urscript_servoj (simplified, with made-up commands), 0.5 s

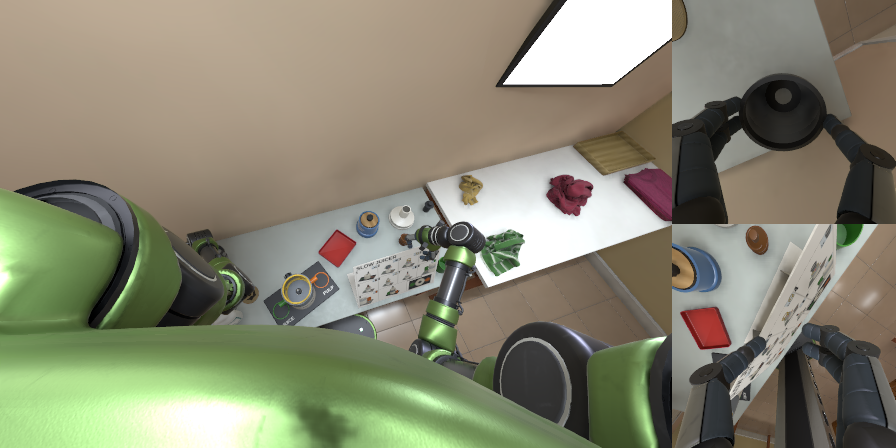R joints 11 -7 111 39 -92 109, 437 -219 317, 0 0 -100, -42 -91 0, 39, tips 0 -29 145, 12 28 147, -12 28 147. L joints 60 11 56 -30 -33 -135, 289 646 118, 0 0 -100, 9 100 0, 86, tips 0 52 146, 12 -52 147, -12 -52 146. Torso joints 818. Base. Camera 93 17 1116, 43 10 -90, 22 -97 0
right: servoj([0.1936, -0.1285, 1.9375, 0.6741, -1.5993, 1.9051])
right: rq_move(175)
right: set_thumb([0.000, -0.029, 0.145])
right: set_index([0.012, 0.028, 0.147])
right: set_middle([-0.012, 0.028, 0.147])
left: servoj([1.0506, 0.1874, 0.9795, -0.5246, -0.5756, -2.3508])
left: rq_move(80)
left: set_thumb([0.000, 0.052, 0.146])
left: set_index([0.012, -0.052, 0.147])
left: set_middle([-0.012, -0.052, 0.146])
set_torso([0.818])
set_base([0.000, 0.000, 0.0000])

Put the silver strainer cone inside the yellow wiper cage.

right: set_thumb([0.000, -0.029, 0.146])
right: set_index([0.012, 0.028, 0.146])
right: set_middle([-0.012, 0.028, 0.146])
left: servoj([0.7699, -0.0529, 1.4881, -0.5650, -0.9714, -2.1693])
left: rq_move(110)
left: set_thumb([0.000, 0.039, 0.145])
left: set_index([0.012, -0.040, 0.147])
left: set_middle([-0.012, -0.040, 0.147])
